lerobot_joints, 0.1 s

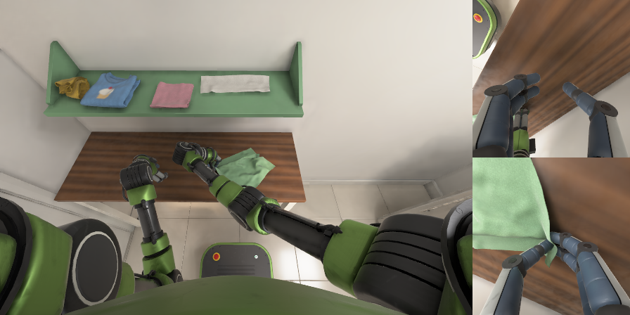R joints -47 35 52 -49 -103 -75, 535 113 824, 10 -17 -98, -45 87 -20, 0, tips 0 -4 144, 12 3 146, -12 4 147. L joints 19 -14 132 -6 -64 -157, 458 340 922, 31 -5 -95, 77 60 22, 35, tips 0 27 145, 12 -25 146, -12 -25 147. Torso joints 626. Base. Camera 102 2 1617, 52 0 -85, 0 -100 0
{"right_j1.pos": -47.3, "right_j2.pos": 35.3, "right_j3.pos": 52.0, "right_j4.pos": -49.3, "right_j5.pos": -103.1, "right_j6.pos": -74.8, "right_grip.pos": 0, "right_thumb_x.pos": 0.0, "right_thumb_y.pos": -4.4, "right_thumb_z.pos": 144.3, "right_index_x.pos": 11.5, "right_index_y.pos": 3.2, "right_index_z.pos": 146.1, "right_middle_x.pos": -11.5, "right_middle_y.pos": 3.9, "right_middle_z.pos": 146.6, "left_j1.pos": 18.8, "left_j2.pos": -13.9, "left_j3.pos": 131.5, "left_j4.pos": -6.0, "left_j5.pos": -64.0, "left_j6.pos": -157.4, "left_grip.pos": 28, "left_thumb_x.pos": 0.0, "left_thumb_y.pos": 26.8, "left_thumb_z.pos": 145.5, "left_index_x.pos": 11.5, "left_index_y.pos": -25.2, "left_index_z.pos": 146.3, "left_middle_x.pos": -11.5, "left_middle_y.pos": -25.3, "left_middle_z.pos": 146.8, "t1.pos": 625.6, "forward.pos": 0.0, "left.pos": 0.0, "turn_left.pos": 0.0}

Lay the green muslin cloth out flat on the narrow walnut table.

{"right_j1.pos": -47.5, "right_j2.pos": 35.4, "right_j3.pos": 52.0, "right_j4.pos": -49.3, "right_j5.pos": -103.2, "right_j6.pos": -74.7, "right_grip.pos": 19, "right_thumb_x.pos": 0.0, "right_thumb_y.pos": -22.4, "right_thumb_z.pos": 145.3, "right_index_x.pos": 11.5, "right_index_y.pos": 20.0, "right_index_z.pos": 146.9, "right_middle_x.pos": -11.5, "right_middle_y.pos": 20.8, "right_middle_z.pos": 147.5, "left_j1.pos": 18.8, "left_j2.pos": -13.9, "left_j3.pos": 131.5, "left_j4.pos": -6.0, "left_j5.pos": -64.0, "left_j6.pos": -157.4, "left_grip.pos": 28, "left_thumb_x.pos": 0.0, "left_thumb_y.pos": 27.3, "left_thumb_z.pos": 145.3, "left_index_x.pos": 11.5, "left_index_y.pos": -26.1, "left_index_z.pos": 146.5, "left_middle_x.pos": -11.5, "left_middle_y.pos": -25.6, "left_middle_z.pos": 146.7, "t1.pos": 625.6, "forward.pos": 0.0, "left.pos": -0.1, "turn_left.pos": 0.0}
